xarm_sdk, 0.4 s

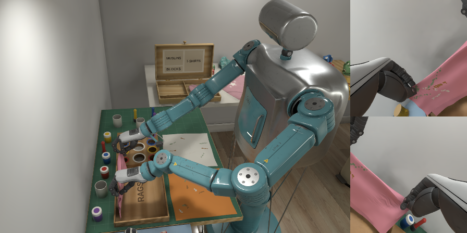R 662 -11 909, 34 0 -94, 94 0 34, 0, tips 11 53 117, 20 37 120, 4 65 123. L 672 190 915, 34 0 -94, -94 1 -34, 0, tips 15 -39 124, 21 -54 125, 4 -54 125. Base. Camera 598 814 1696, -15 -80 -59, -99 15 4
right.set_servo_cartesian([661.9, -11.2, 909.3, 159.9, 0.0, 90.0])
right.set_gripper_position(0)
right.move_thumb(10.7, 53.3, 117.2)
right.move_index(19.7, 37.3, 120.0)
right.move_middle(4.0, 65.2, 122.9)
left.set_servo_cartesian([671.7, 189.9, 915.0, -159.9, 0.2, -90.3])
left.set_gripper_position(0)
left.move_thumb(15.4, -39.1, 123.6)
left.move_index(21.3, -54.1, 124.8)
left.move_middle(3.9, -54.1, 124.6)
base.move(0.0, 0.0, 0.0)

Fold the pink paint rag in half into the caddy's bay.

right.set_servo_cartesian([644.5, -11.5, 884.1, 159.9, 0.0, 90.0])
right.move_thumb(19.8, 72.9, 105.3)
right.move_index(17.5, 22.7, 110.6)
right.move_middle(4.4, 59.2, 120.7)
left.set_servo_cartesian([655.2, 189.8, 890.0, -159.9, 0.1, -90.3])
left.move_thumb(16.4, -45.6, 121.4)
left.move_index(20.2, -49.8, 122.8)
left.move_middle(4.1, -52.4, 124.1)
